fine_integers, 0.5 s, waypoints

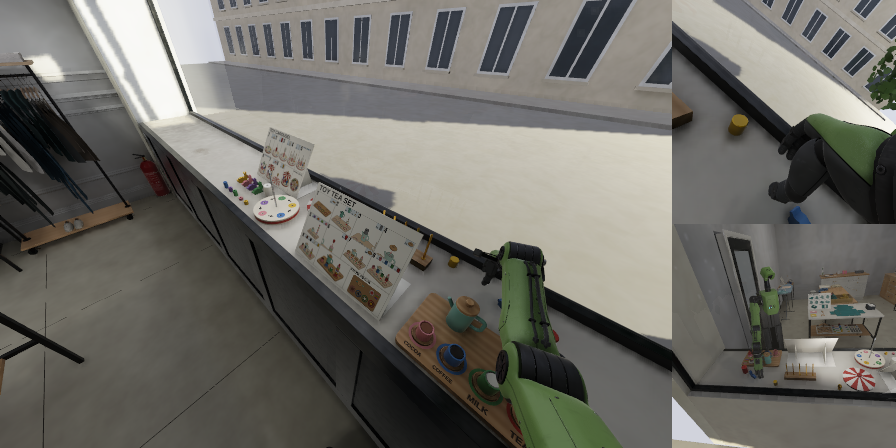R 734 -282 71, 0 -1 -100, 96 -27 1, 43, tips 15 18 125, 24 75 125, 6 76 126, -10 40 66. Base. Camera 130 29 672, 73 26 -63, 34 -94 0
73437,-28167,7063,24986,18912,-3,4265,1505,1803,12459,2359,7548,12519,589,7588,12563,-981,3995,6588,0,0,0

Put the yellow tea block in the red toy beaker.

73469,-28109,7068,24988,18903,-10,4267,1502,1771,12457,2348,7525,12512,585,7619,12563,-980,4000,6573,3973,127,711
